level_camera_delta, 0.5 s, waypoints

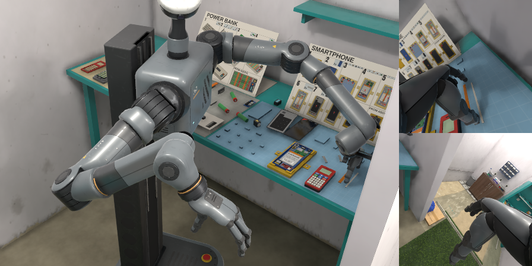R 60 772 711, 0 100 0, 95 0 -32, 96, tips 17 -13 122, 29 106 123, 6 107 125, -18 107 121. L 550 995 1219, 0 100 2, -53 2 -85, 56, tips 17 3 124, 28 -96 125, 6 -44 75, -13 -41 66. Base. Camera 1026, 1 57 82, 100 -2 0

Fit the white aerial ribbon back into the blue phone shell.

R500501499500500500500t500500500i500500500m500500500r500500500 L501516492500501501500t500500500i500500500m500501499r500499499
